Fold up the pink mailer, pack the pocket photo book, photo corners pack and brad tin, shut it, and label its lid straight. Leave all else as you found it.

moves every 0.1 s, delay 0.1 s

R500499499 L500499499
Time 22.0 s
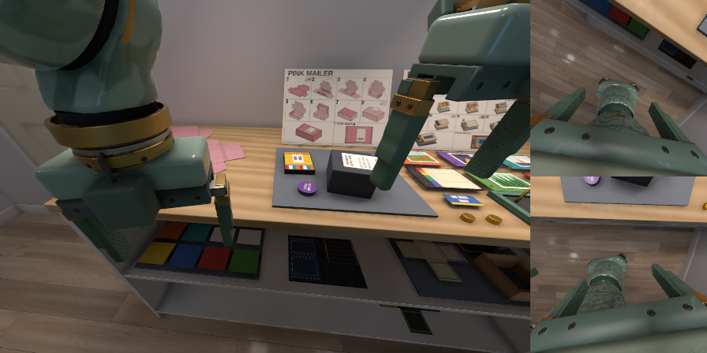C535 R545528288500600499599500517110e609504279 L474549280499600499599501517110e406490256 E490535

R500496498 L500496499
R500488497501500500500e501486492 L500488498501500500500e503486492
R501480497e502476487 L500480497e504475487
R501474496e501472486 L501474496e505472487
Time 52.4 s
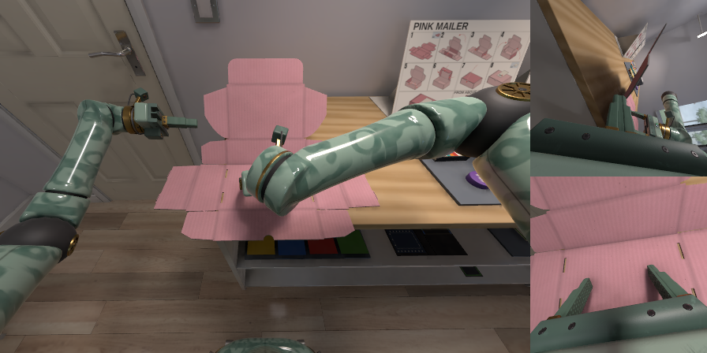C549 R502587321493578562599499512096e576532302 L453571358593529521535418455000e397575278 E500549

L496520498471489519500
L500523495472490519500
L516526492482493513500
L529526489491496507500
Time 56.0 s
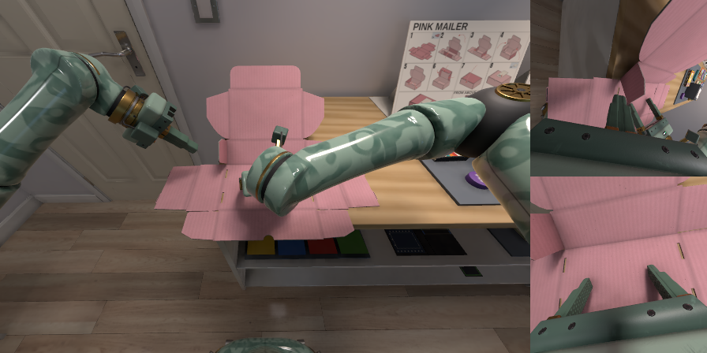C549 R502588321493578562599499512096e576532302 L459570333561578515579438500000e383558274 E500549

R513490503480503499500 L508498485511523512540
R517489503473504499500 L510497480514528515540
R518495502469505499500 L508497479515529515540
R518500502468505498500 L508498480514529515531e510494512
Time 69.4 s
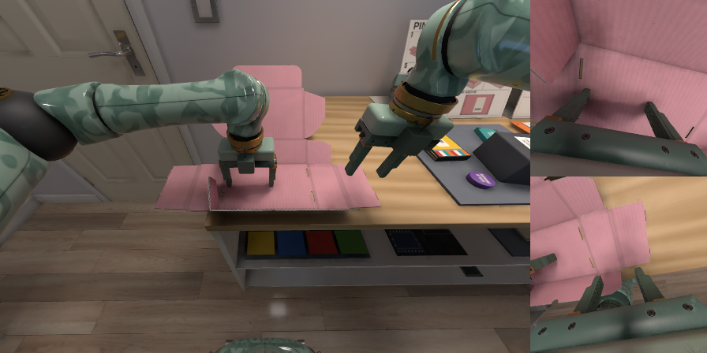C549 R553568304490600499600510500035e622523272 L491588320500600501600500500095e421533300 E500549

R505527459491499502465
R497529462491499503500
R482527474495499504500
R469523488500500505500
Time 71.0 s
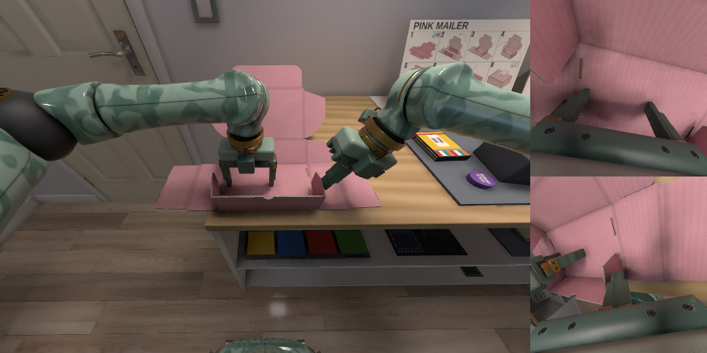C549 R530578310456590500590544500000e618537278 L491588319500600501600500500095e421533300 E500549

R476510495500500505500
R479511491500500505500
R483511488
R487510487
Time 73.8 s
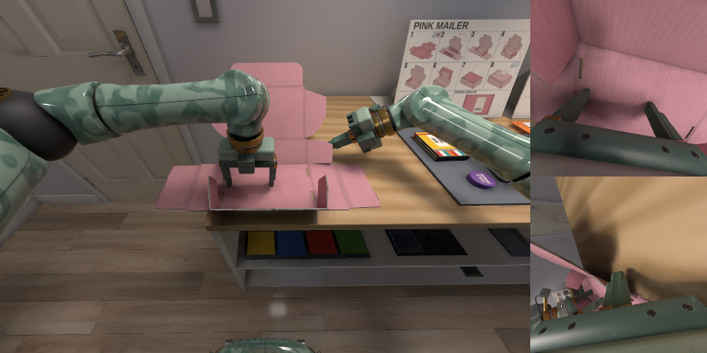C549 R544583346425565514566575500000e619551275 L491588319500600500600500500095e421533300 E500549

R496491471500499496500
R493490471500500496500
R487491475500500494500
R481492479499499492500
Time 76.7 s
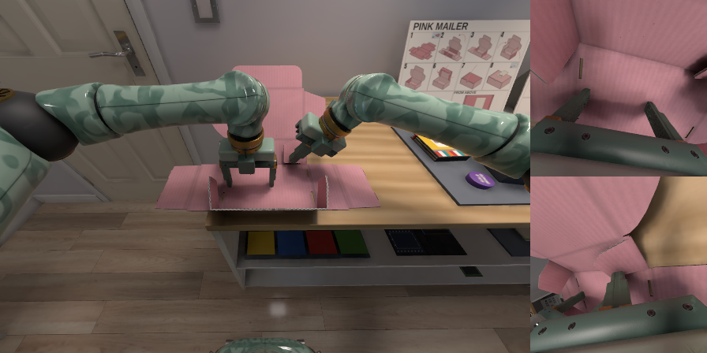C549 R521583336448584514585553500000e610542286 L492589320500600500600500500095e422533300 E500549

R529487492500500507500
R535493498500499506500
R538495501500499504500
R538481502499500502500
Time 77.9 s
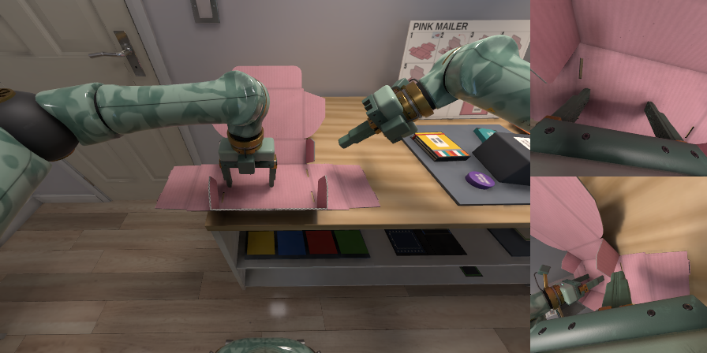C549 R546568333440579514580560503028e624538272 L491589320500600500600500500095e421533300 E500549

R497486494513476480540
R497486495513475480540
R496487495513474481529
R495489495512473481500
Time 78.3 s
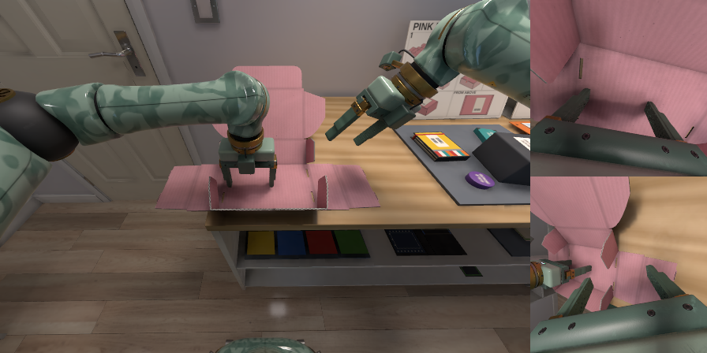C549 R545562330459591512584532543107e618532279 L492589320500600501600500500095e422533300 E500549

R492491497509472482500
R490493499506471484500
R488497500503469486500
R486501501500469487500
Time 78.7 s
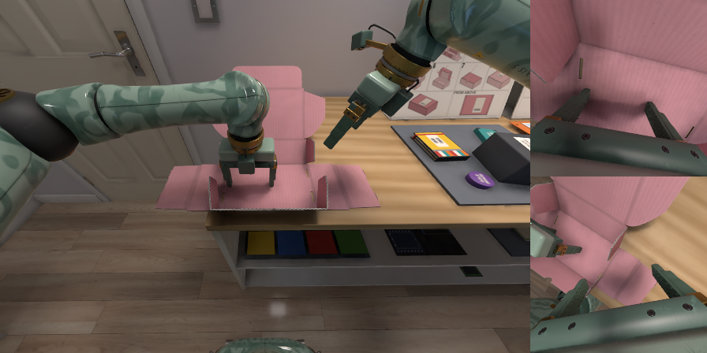C549 R542558329478597510561506579110e609526286 L492589320500600500600500500095e422533300 E500549

R484503502497468488500
R484506503496469488500
R485514503496471489500
R487520502497476491500
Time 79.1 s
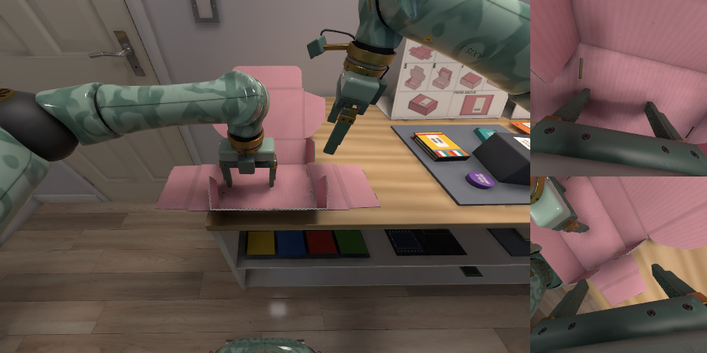C549 R535560330493600498518503598110e595524294 L492589320500600500600500500095e422533300 E500549

R493515501498486495500
R498505501
hold
hold
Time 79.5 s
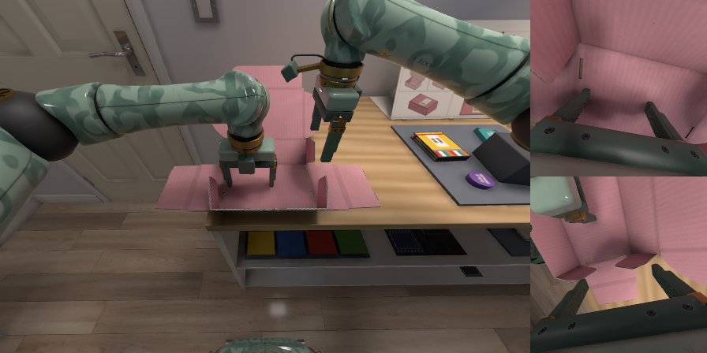C549 R532565331500600495500505600110e592526296 L492589320500600500600500500095e421533300 E500549

R499507501499500500500
R498514501498500500500 L499509500
R498513501494500500500
R499508499492500500500
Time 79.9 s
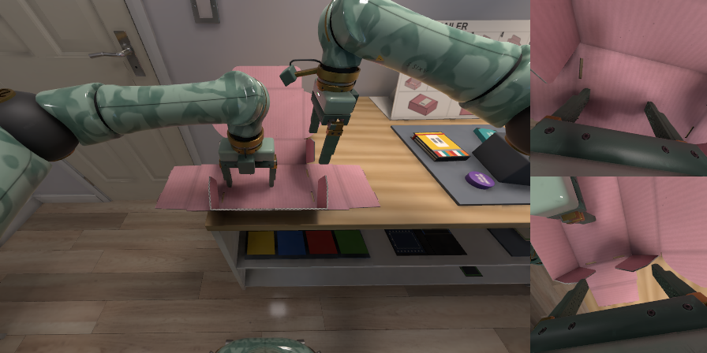C549 R532568331500600492500508600110e590528297 L491589320500600500600500500095e421533300 E500549

R500503493495500500500
R500501487
R500501484
R500502485
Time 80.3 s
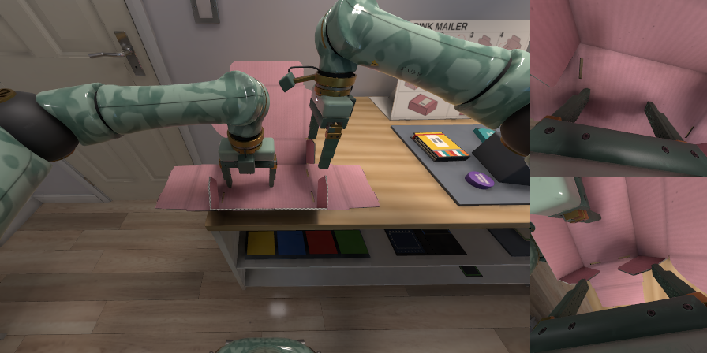C549 R532569327500599487500513599110e592528296 L491589320500600500600500500095e421533300 E500549

R500503485498500500500
R500504485497500500500
R500505486499500500500
R500506488501500500500
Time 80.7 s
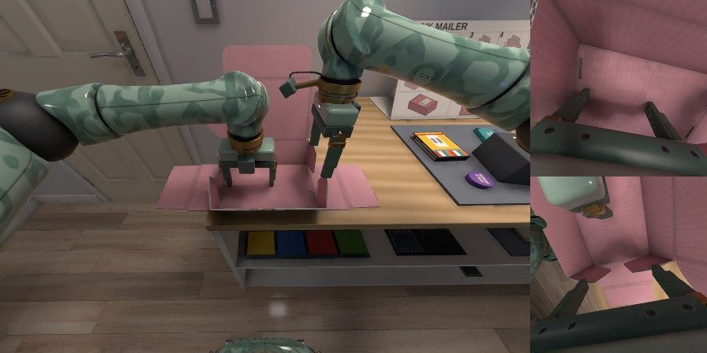C549 R532569321500599486500514599110e595527295 L492589320500600500600500500095e421533300 E500549

R500508492504500500500
R500508497507500500500
R500506500
R500506501501500500500
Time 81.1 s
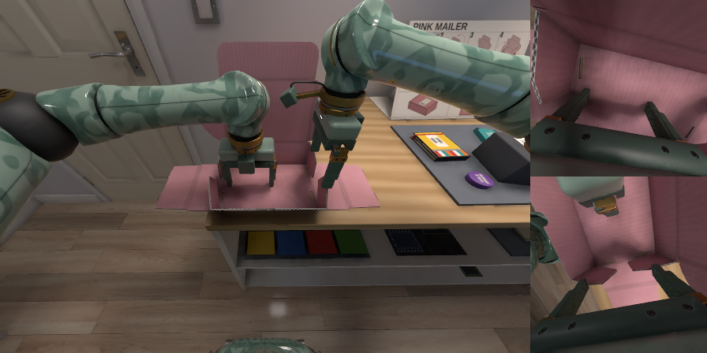C549 R532571318500600494500506600110e597529294 L491589320500600501600500500095e421533300 E500549

R500506501
hold
R500506501500500500482
R500508503501500500500
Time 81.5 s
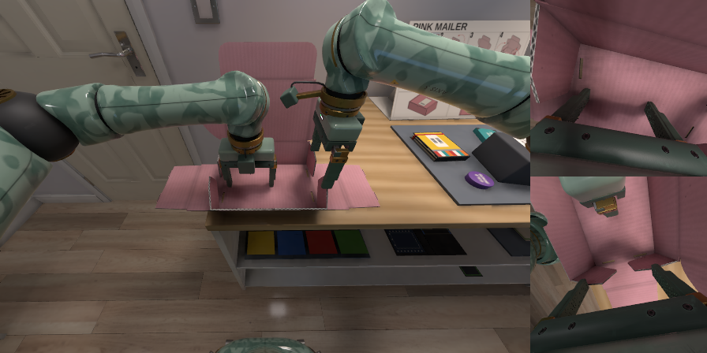C549 R532571318500600494500506600109e597529294 L492589320500600500600500500095e422533300 E500549

R500508505
R500508504
hold
hold
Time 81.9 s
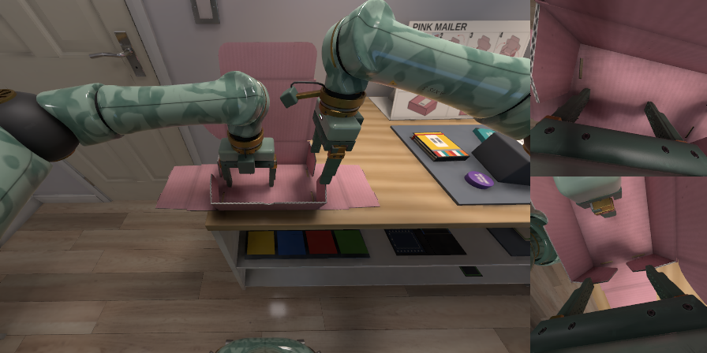C549 R531571319499600495500505600091e597529294 L491589320500600501600500500095e421533301 E500549

hold
R500510504502500500481
R500512506504500500500
R500512504503500500500
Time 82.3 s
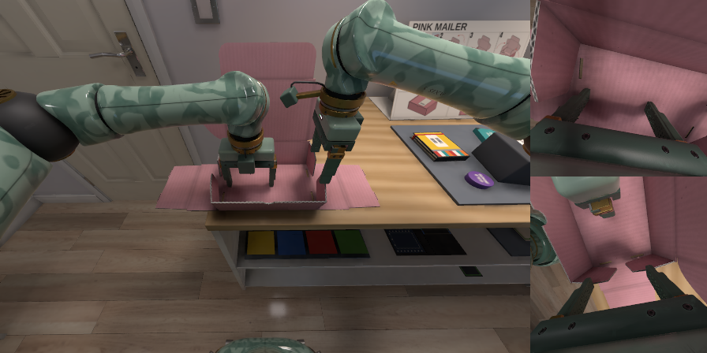C549 R532572320500600498500502600072e597530294 L492589320500600501600500500095e422533300 E500549

hold
hold
hold
hold
R500511500504500499482
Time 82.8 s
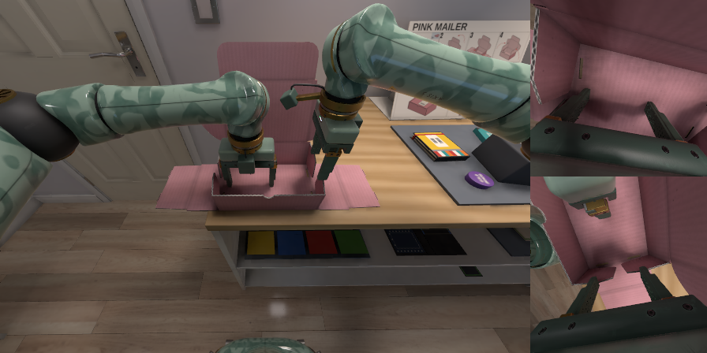C549 R531572321499600501500499600071e597530294 L492589320500600501600500500095e422533300 E500549

R500514500507501499500
R500512499505500500500
hold
R500510499500500500500
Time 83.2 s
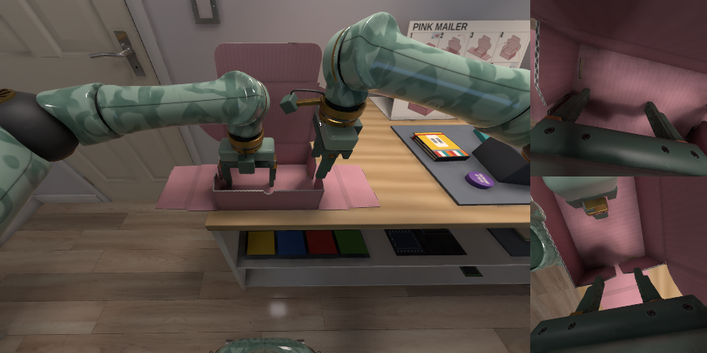C549 R531573321500600507500493600052e598532294 L492589320500600501600500500095e422533300 E500549

hold
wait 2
L498484499
L497460498
L493444497501500499500e491465493
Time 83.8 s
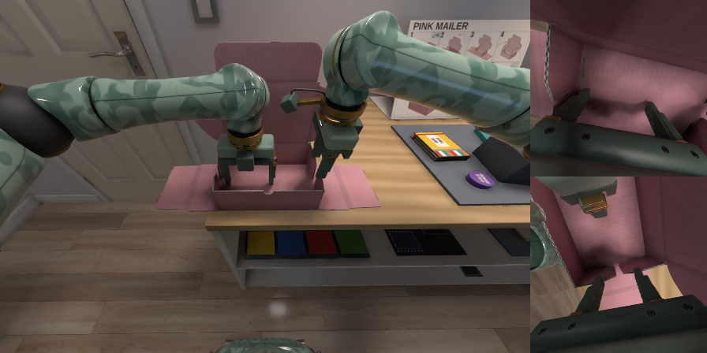C549 R532573320500600507500493600052e599531293 L491581319500600500600500500095e421527299 E500549

L485446497503500497500
L468463499507500495500
L453480500511499493500
L445489500513499491500
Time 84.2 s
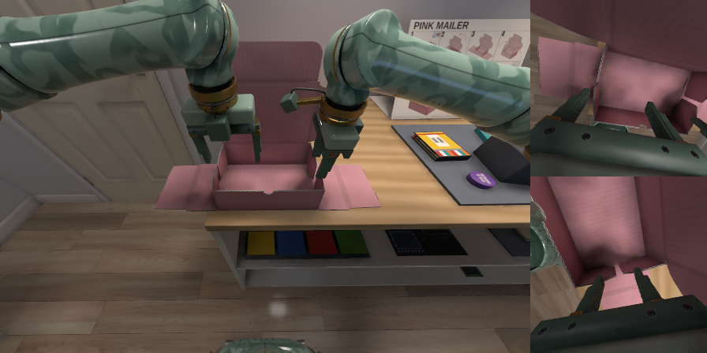C549 R531573320500600507500493600052e599531293 L478564318507599511600493501095e405519292 E500549

L444495501513498491500e435522461
L443500502513497491500e440529455
L444507502512497492500
L446517504511496492500
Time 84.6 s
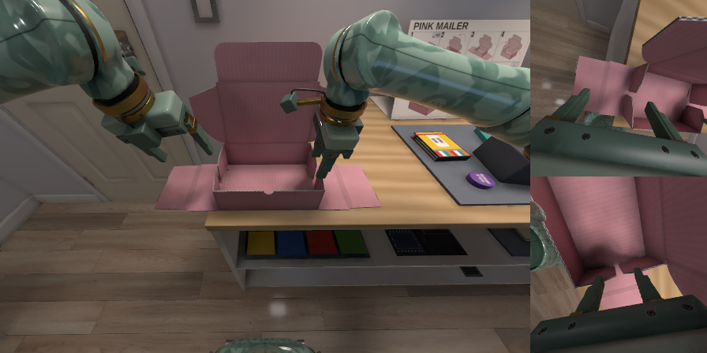C549 R532573320500600507500493600052e599531293 L454564319520593531598478501095e379531272 E500549

L450525506509495492500
L451529507508494493500
L452530507509494493500
L450531507509494492500
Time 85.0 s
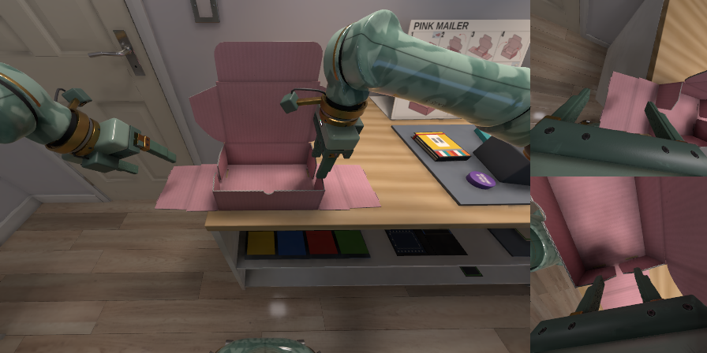C549 R532573320500600507500493600052e599531293 L432576322528585545594466505095e365539247 E500549

L454527507508495493500
L471516504505496496500
L489506502
hold
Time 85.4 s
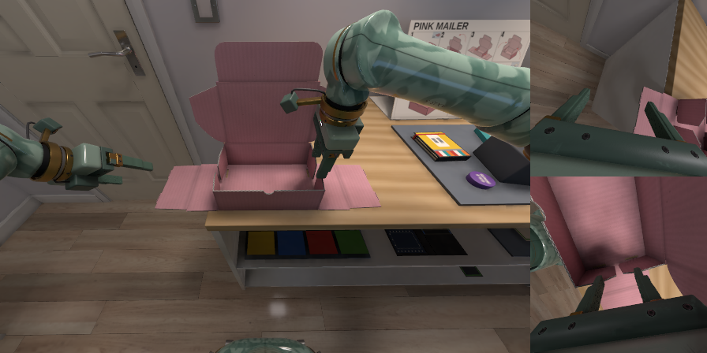C549 R532573320500600507500493600052e599531293 L419583323531579553591460507095e363538233 E500549

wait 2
L501500500
hold
L502500500
hold
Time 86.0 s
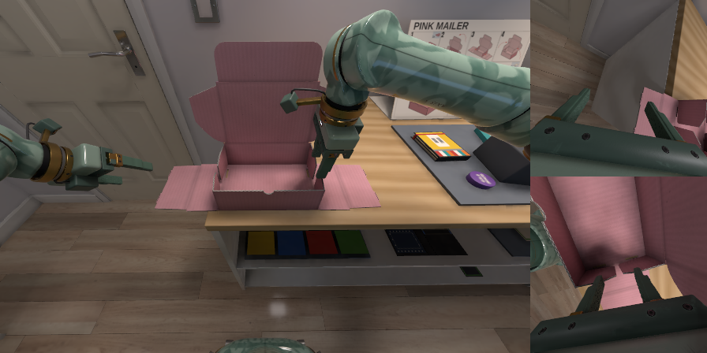C549 R532573320500600507500493600052e599531293 L419583323531579553591460507095e363538234 E500549

hold
L500500500
hold
L501507500500500500465
L502519499500501501500
L504527498
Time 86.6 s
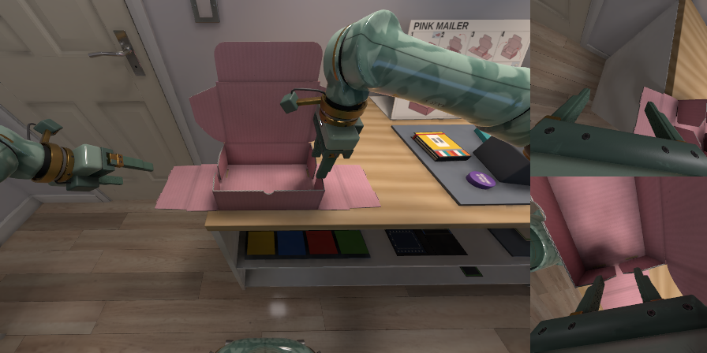C549 R532573320500600507500493600052e599531293 L420585323531579553591460507078e363539234 E500549

L505529497501501501500
L511523498
L521512499
L522499500
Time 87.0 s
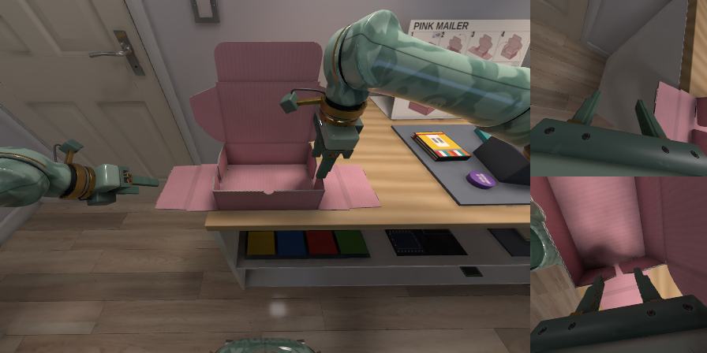C549 R532573320500600507500493600052e599531293 L424596322531579553592461505060e363542237 E500549

L514488500499498498500
L508481501499498495500
L506476501499499493500
L509473501500500492500
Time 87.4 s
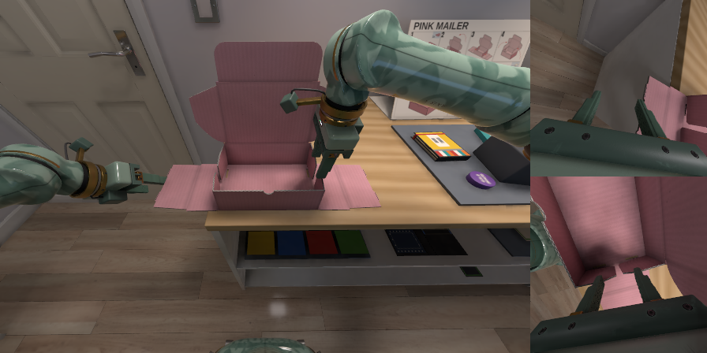C549 R532573320500600507500493600052e599531293 L429590322533578553590457507060e364541238 E500549

L512473500500501491500
L514474500500501490500
L516476501500500489500
R500510500 L519478501501500488500
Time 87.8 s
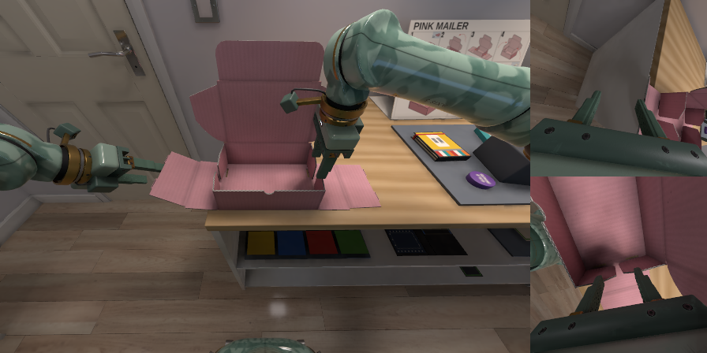C549 R532573320500600506500494600053e599531293 L434579322544573553583445507060e363540238 E500549

R500510500 L522481501500500486500
L525483500501501484500
L528485498504504485500
L533486498505505487500
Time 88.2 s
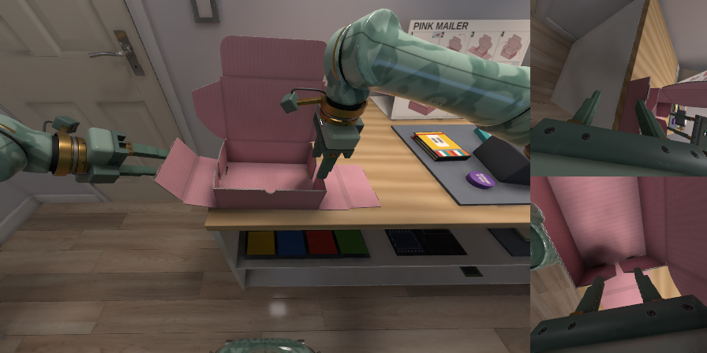C549 R532572320500600506500494600053e599531293 L444571322559561553570428506060e363540239 E500549

L537487499503503490500e504504517
L540490500501501492500e507504525
L541494500501500493500
L538499500500500495500
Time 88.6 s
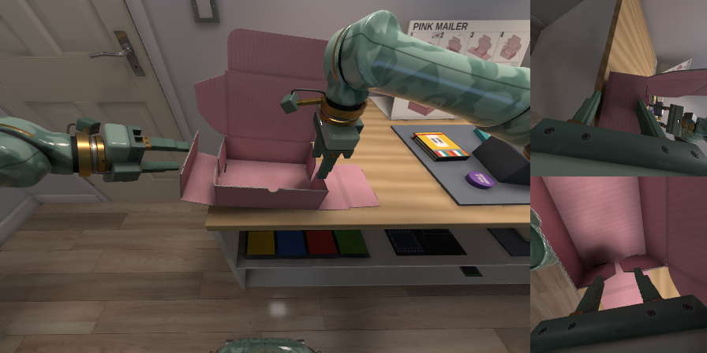C549 R532573320500600507500493600052e599531294 L460566322568550553559419500060e366543249 E500549

L530500500501499498500
L524502501
L523504501501499502500
L520507500500500511500
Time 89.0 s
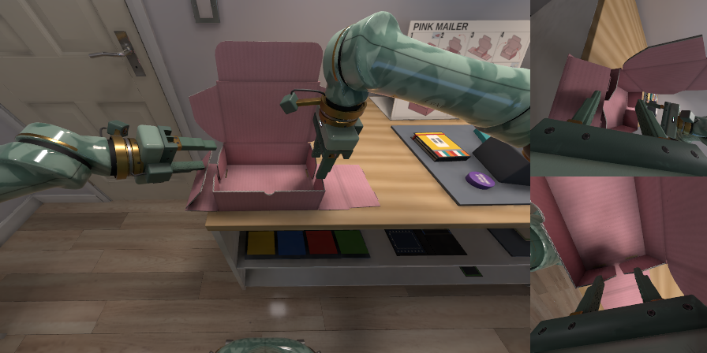C549 R532573320500600507500493600052e599531293 L472566322569548555557418500060e371547259 E500549

L516508500499500525500
L511508500499500534500e533476551
L508509500499500538500
L505511500499500537500
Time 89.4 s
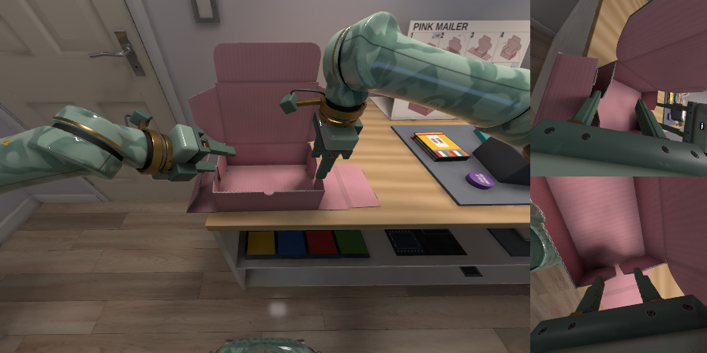C549 R531573320500600507501493600052e599531293 L478570321547570554583444500060e385539279 E500549

L503512501500500533500
L499514501500500529500
L496514501500500526500
L495511500500500519500
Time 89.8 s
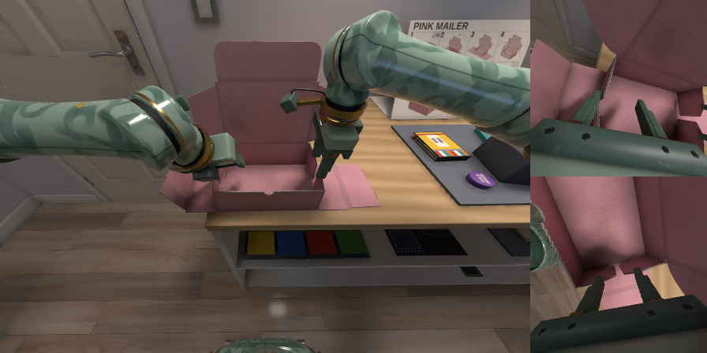C549 R531573320500600507501493600052e599531293 L479575321511583555599487500060e402528292 E500549

L497505500500499510500
hold
hold
hold
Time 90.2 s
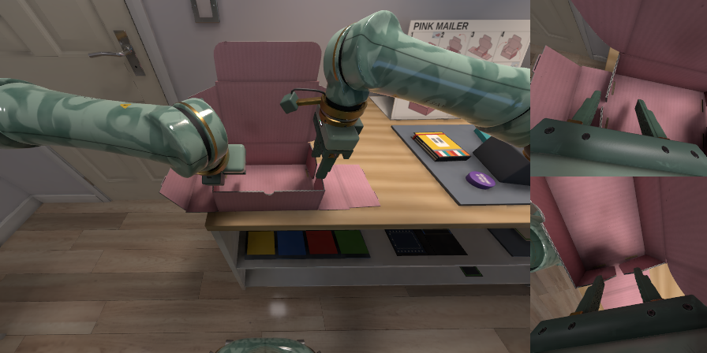C549 R531573320500600507501493600052e599531293 L478577321499584555600500501060e406525293 E500549

hold
R501509498495499500500 L497503501500500499485
R501508498491499500500 L493508501
R501508498493500499500 L491516501501501500500
R501508500497500499500 L492521502503501500500
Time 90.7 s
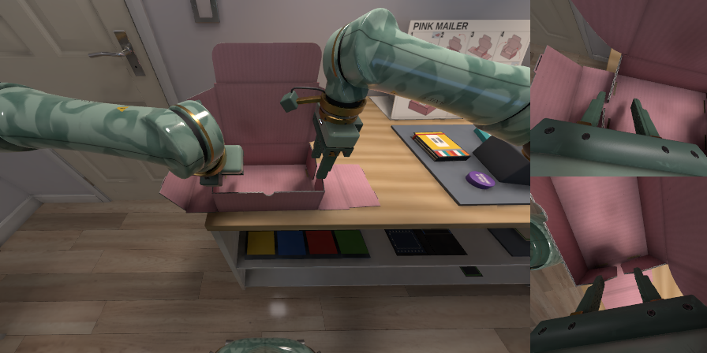C549 R531573320499600500500500600052e598530294 L476580322500583555600500500045e403529293 E500549

L495515502
R501508501499500500500
hold
hold
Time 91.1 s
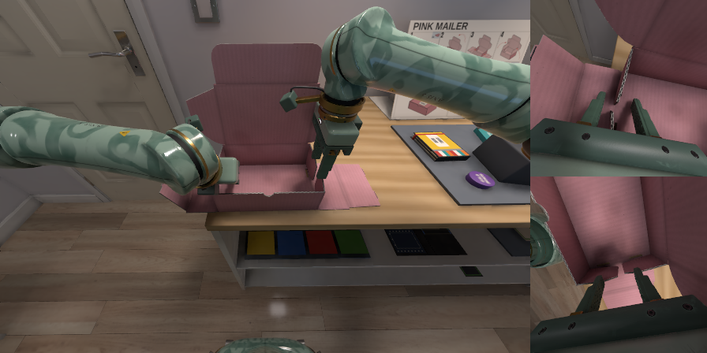C549 R531573319500600499500501600052e598530294 L474584322501582557600499500045e401532292 E500549

hold
hold
L500501502
L499501502
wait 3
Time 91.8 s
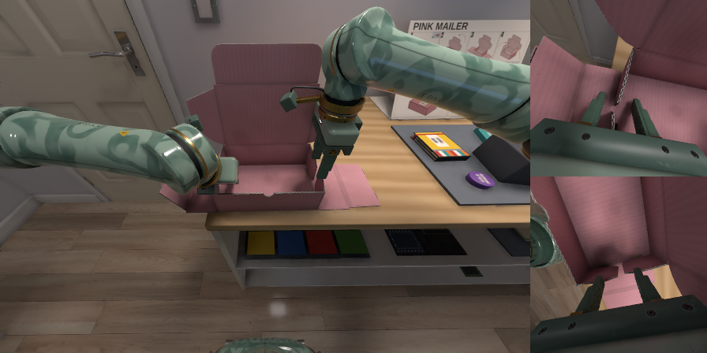C549 R532573319500600499500501600052e598530294 L474584322501582557600499500045e401532292 E500549

L500501501500500501460
L500501501500500501460
L501500501500500500475
hold
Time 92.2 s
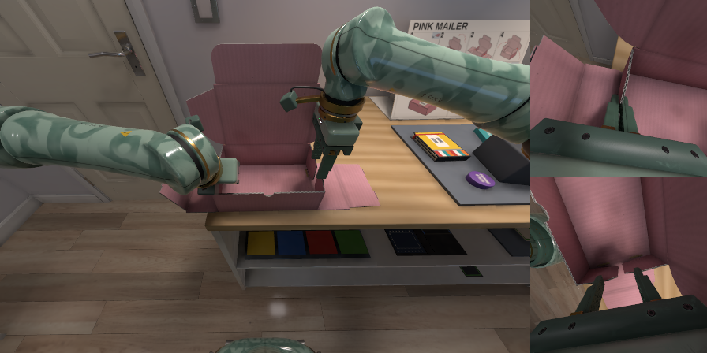C549 R531573319499600499500501600052e597530294 L474585322500582557600500500003e402532292 E500549

hold
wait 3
L499504501500501500507
L499508500
L499510500
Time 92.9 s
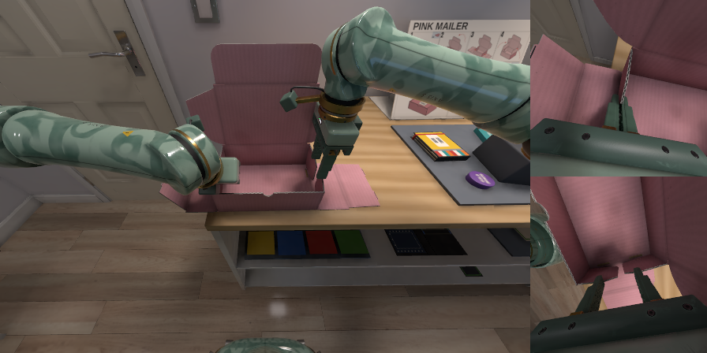C549 R531573320499600499500501600052e597531294 L474585322499582557600500501003e402532293 E500549

L499512500500500500507
L499512500
L499510500
hold
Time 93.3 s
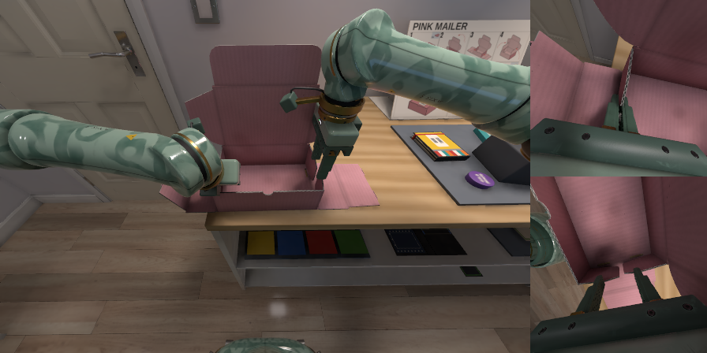C549 R531573319500600499500501600051e597531294 L474586323499582557600500501003e402533293 E500549

hold
L499512500
L499514500
hold
hold
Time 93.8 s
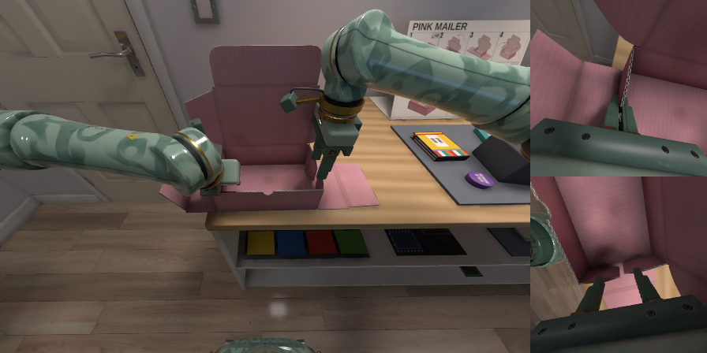C549 R532573319500600499500501600051e597531294 L474587323499583556600500502003e402534293 E500549

hold
L500501502500500500500
hold
L500501502
hold
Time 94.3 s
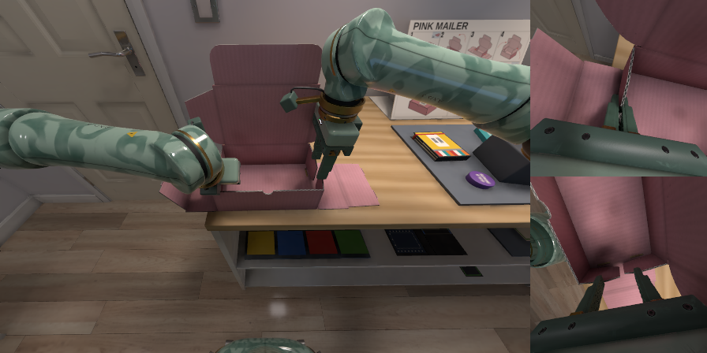C549 R532573319500600499500501600052e598530294 L474586323499583556600500502003e402533293 E500549

L500500501500500500500
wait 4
L500501501500500500527
hold
hold
